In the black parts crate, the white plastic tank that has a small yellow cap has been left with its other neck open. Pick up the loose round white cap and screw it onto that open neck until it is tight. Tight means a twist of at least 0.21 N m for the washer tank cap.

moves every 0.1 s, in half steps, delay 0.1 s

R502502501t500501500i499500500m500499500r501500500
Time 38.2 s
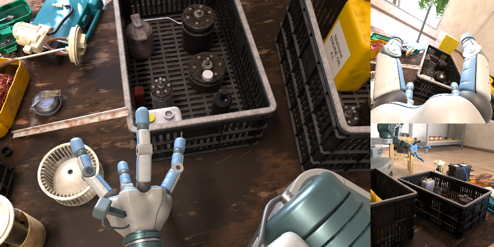C562 R476637312482507598594531515161t500407658i593500658m500593658r407500658e489575228

R502502504499500502500t500512500i488500500m500488500r512500500
R504500508496500507500
R507500514491500513500t500511499i489500499m500489499r511500499
R511498522488502521500t500510499i490500499m500490499r510500499
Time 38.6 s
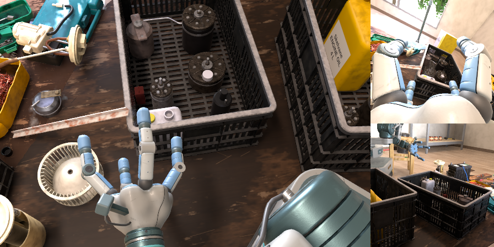C562 R476637313482509598593535514146t500418658i583500658m500583658r417500658e490574228

R518498534483504529500t500511500i489500500m500489500r511500500e521470536
R520498542475506536500t500513500i488500500m500488500r512500500e540454559
R525498553470508545500t500513500i488500500m500488500r512500500e554442580
R531500562464512553500t500512500i488500500m500488500r512500500
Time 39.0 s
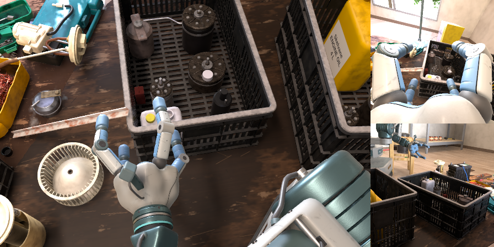C562 R480636321482519597582558504120t500432657i570500658m500570658r430500658e495567238

R535502572460518560500t500512500i488500500m500488500r512500500
R540504580453524565500t500512500i488500500m500488500r512500500
R543508587448530569500t500512500i488500500m500488500r512500500
R545512591447538571500t500512500i488500500m500488500r512500500
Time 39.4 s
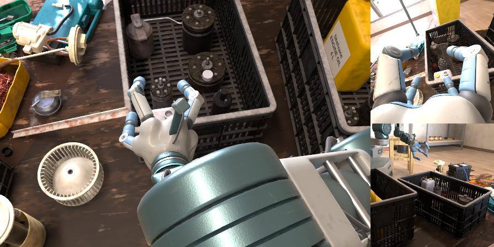C562 R487637337483541590545584471091t500447657i556500658m500556658r444500658e507552262

R544518592446544569500t500512500i488500500m500488500r512500500e647454629
R542522591445550567500t500512500i488500500m500488500r512500500e661476612
R544524592446556562500t500505500i488500500m500488500r512500500
R539530589446560558500t500505500i494500500m500494500r506500500
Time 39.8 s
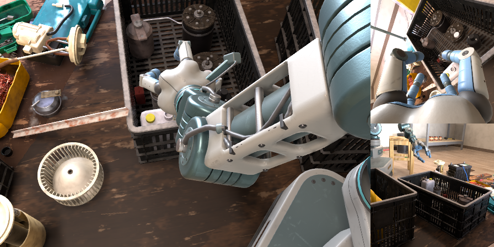C562 R497641356485565574484573433062t500462657i542500658m500542658r457500658e535542290

R538540586448564552500i494500500m500494500r506500500
R538546584448568545500t500505499i494500498m500494498r506500498
R536552582449572540500t500512496i482500494m500482494r518500494
R535556580451578537500t500500501i499500500m500499500r501500500
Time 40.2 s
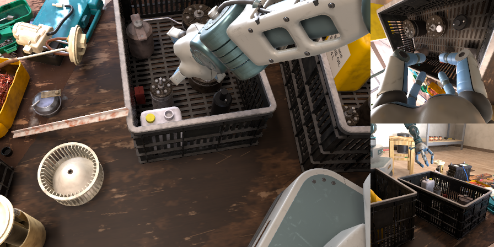C562 R506650374489585552429530436049t500467657i534500657m500534657r466500657e548542307

R535564577454580529500t500497501
R531568572455580523500
R526570561460578516500
R521570551464576510500t500499500
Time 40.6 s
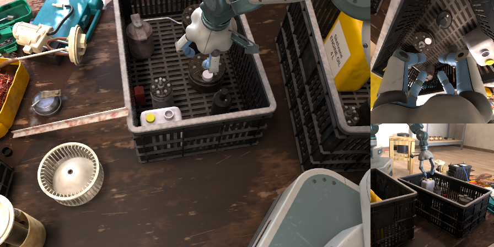C562 R513663390494596526401498486049t500466657i534500657m500534657r466500657e548553327

R515568542469568506500
R511564534474560502500
R506558526481552499500
R504552522487544498500
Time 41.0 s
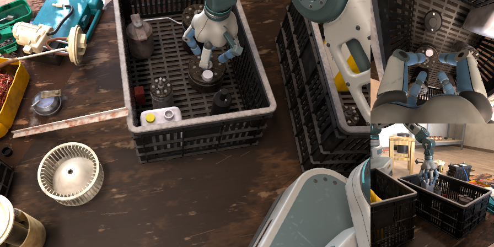C562 R517677397499600505407497536050t500465657i534500657m500534657r466500657e545570341

R505542518491536499500
R504534512496530499500
R502526508500522500500
R501520506502512501500
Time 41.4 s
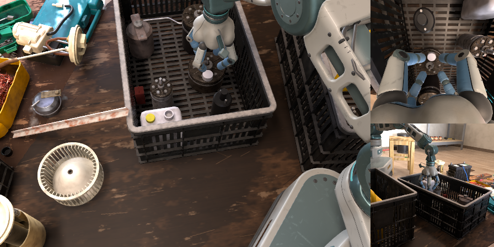C562 R518684400500600499419500559050t500465657i534500657m500534657r466500657e543581346

R499512504502506501500
hold
hold
hold
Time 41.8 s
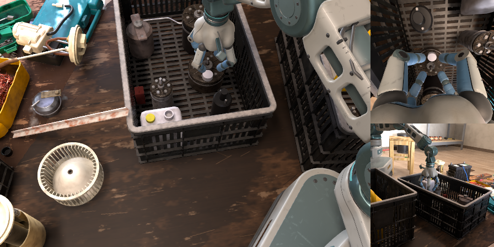C562 R518686400500600500422499563050t500465657i534500657m500534657r466500657e543582346

hold
hold
R498508503
hold
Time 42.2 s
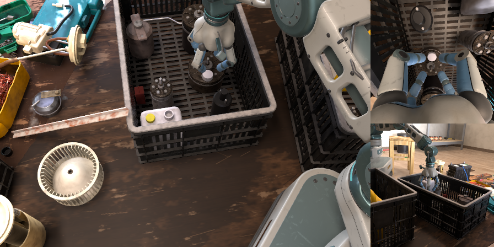C562 R518686400499600500422499563050t500465657i534500657m500534657r466500657e543582346

R498506503
hold
hold
R499518504498504499500
R500534507498508499500
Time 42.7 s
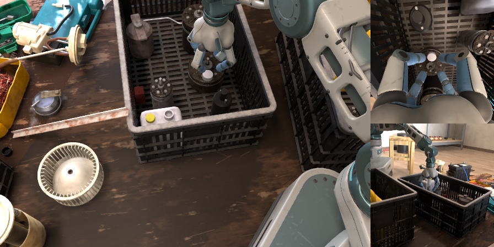C562 R518686400500600500422499563050t500465657i534500657m500534657r466500657e542583346

R500552507500512500500
R502562508502516501500t500501500
R500562507500512500500t500504499i494500498m500494498r506500498
R500552507500508500500t500503500i497500500m500497500r503500500
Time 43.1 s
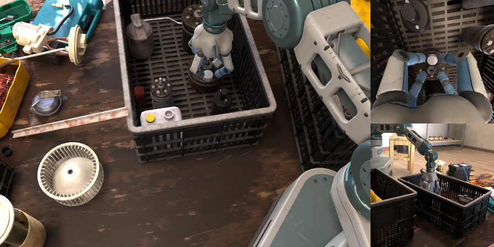C562 R518696401500600500428500569050t500466657i534500657m500534657r466500657e541592347

R498540506t500504499i492500498m500492498r508500498
R499530504t500503501i498500501m500498501r502500501
R499522504t500504501i497500501m500497501r503500501
R499516504i498500501m500498501r502500501
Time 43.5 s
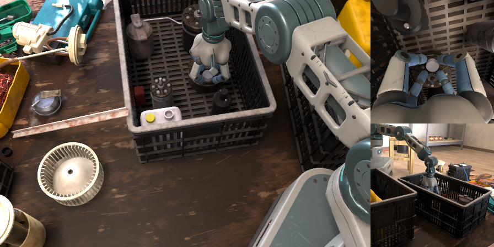C562 R518703401500600500430500572041t500469657i529500656m500529656r471500656e541600347

Rt500505500i496500501m500496501r504500501
Rt500506500i495500500m500495500r505500500
Rt500506500i495500500m500495500r505500500
Rt500501500i495500500m500499500r505500500
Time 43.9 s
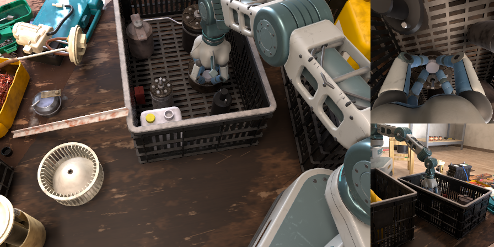C562 R518705402500600500430500572032t500475658i525500658m500525658r475500658e541601347

Rt500504498i495500498m500495498r504500498
R498500503t500509495i488500494m500487494r512500494
R499490502t500514493i480500490m500479490r519500490
R501474503t500515493i479500489m500478489r521500489
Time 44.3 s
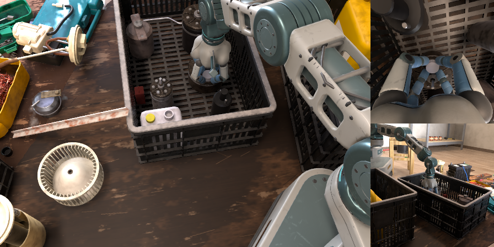C562 R518705401500600500430500572030t500476658i524500658m500525658r476500658e541600347

R499458502t500514494
R496440499498494499500e512430493
R493426496498486499500
R492420490498472499500
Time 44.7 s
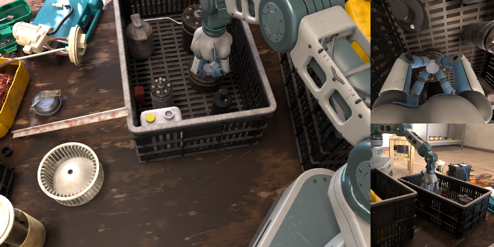C562 R518697401500600500430499571027t500478657i523500657m500524657r477500657e542591347

R484418482497458501500
R475422469496444499500
R467432456496434499500
R459450443496430499500
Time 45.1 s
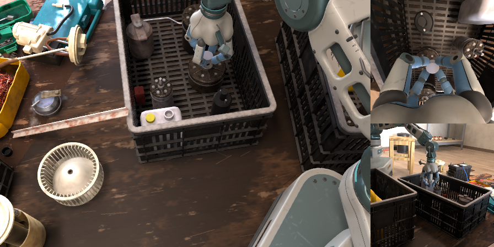C562 R515676397500600500411500546027t500478657i523500657m500524657r477500657e543575344

R451466433496430499500
R445482429496430499500
R446492427494432501500
R447502425494432501500
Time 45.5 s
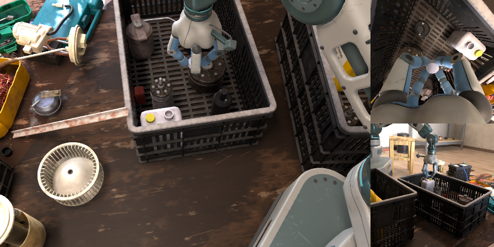C562 R505667383500600498400500495027t500478657i523500657m500524657r477500657e539565336

R447506428496430502500
R454510435495430504500
R462510443495434504500e490492472
R470510455495442504500
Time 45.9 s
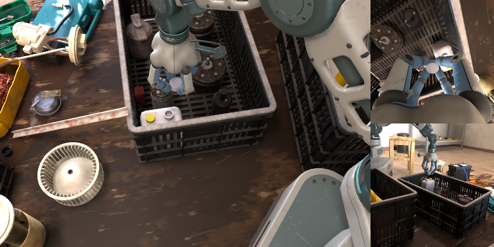C562 R494668367502600495416499446027t500478657i523500657m500524657r477500657e534562329

R479508467495452504500
R482508476498466503500
R487506487498480503500
R496504495
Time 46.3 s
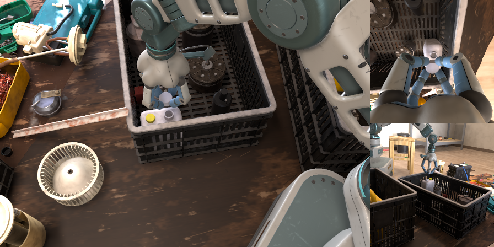C562 R489669359502600494439496421027t500478657i523500657m500524657r477500657e532562326

R498504499500498500500
hold
hold
hold
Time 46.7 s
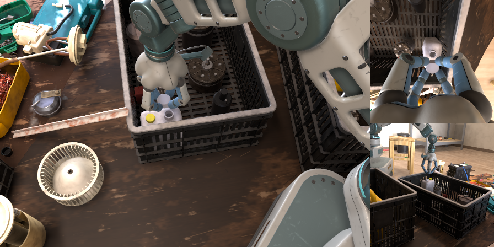C562 R488669358501600494445495417027t500478657i523500657m500524657r477500657e532562326

hold
R500502500
R501502498
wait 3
R504514501498500499500
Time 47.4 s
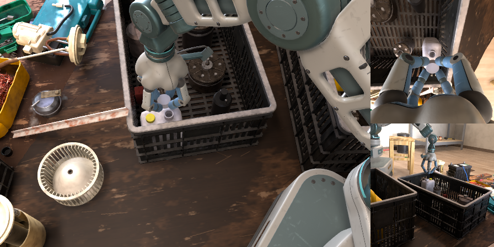C562 R488669357501600494444495417027t500478657i523500657m500524657r477500657e532562326

R507524500497498501500
R510534500497498501500
R510540500497500501500t500513494i479501489m500478489r520501490
R507542500
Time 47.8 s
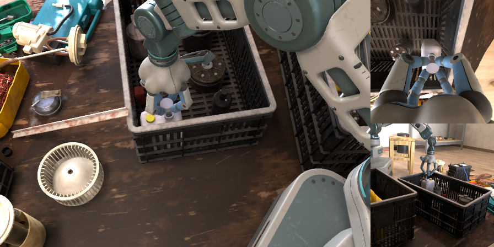C562 R489675357501600492445494417027t500478657i523500657m500524657r477500657e532564327

R504536501
R502526501
R502520501
R499516502
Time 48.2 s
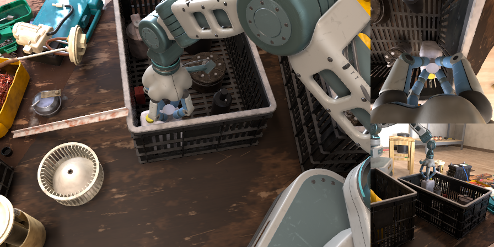C562 R490681357501600491445493417027t500478657i523500657m500524657r477500657e530568329

R499518502
R499520502
R502520501
R500514500
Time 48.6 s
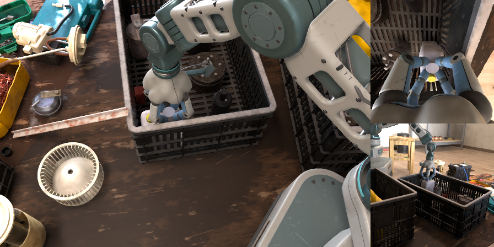C562 R490684357501600491445493417027t500478657i523500657m500524657r478500657e529570330

hold
Rt500512495i479501489r519501491
hold
R500510500498502499500t500515493i475501486m500474486r523501488
R501510503498514499500t500520490i467501479m500466479r531501482
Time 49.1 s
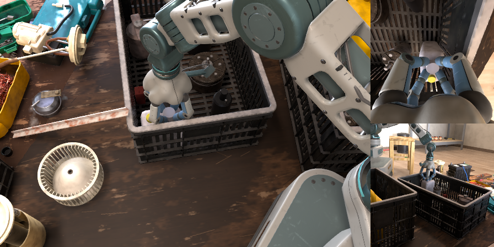C562 R490684357501600492445494417027t500478657i523500657m500524657r478500657e529571330

R498508506499526497500t500521489i466501478m500465478r532501481
R497502508499520497500i466501478r532501481
R494496508503508499500i466501478r532501481
R489496512504502501500i466501478r532501480
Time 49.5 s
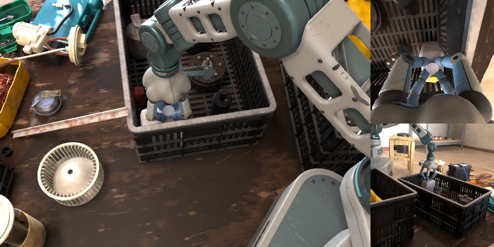C562 R490684358501600492434495425026t500478657i522500657m500523657r478500657e529571330

R484496516506500502500
R485500519509500501500
R485504519509500501500
R487510513506500502500i466501478r532501480
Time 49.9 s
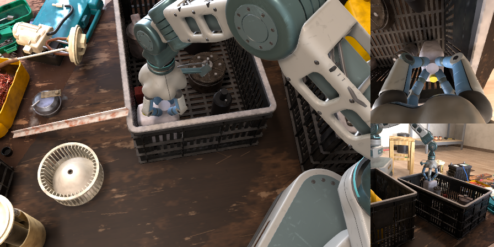C562 R487683362501600498434499425026t500478657i522500657m500523657r478500657e527571329

R494514508i466501478r532501480
R498514503502508501500i466501478r532501480
R497512501500520500500i466501478r532501480
R498512499500538500500i466501478r532501480
